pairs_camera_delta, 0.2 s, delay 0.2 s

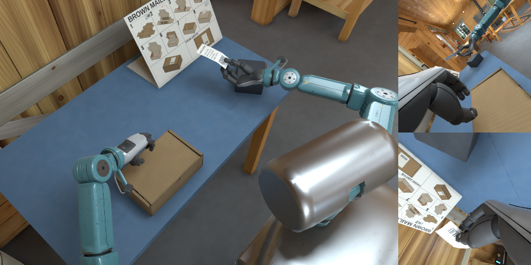R 94 -242 1140, -79 -59 -15, -53 55 64, 0, tips 15 41 124, 21 53 125, 4 53 125. L -160 64 981, 14 30 94, -49 85 -19, 30, tips 15 -25 124, 21 -69 125, 4 -69 125. Base. Camera 1823, 3 -57 -82

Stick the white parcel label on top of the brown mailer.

R: position x=-81 y=+55 z=-23 rotation rx=-9.9 ry=-7.3 rz=+8.6 thumb thumb_x=+0 thumb_y=+4 thumb_z=-1 index index_x=+0 index_y=-2 index_z=+0 middle middle_x=+0 middle_y=-2 middle_z=+0 | L: position x=+0 y=+0 z=+0 grip=+1 thumb thumb_x=+0 thumb_y=+0 thumb_z=+0 index index_x=+0 index_y=+1 index_z=+0 middle middle_x=+0 middle_y=+0 middle_z=+0 | base forward=+0 left=+0 turn_left=+0.0
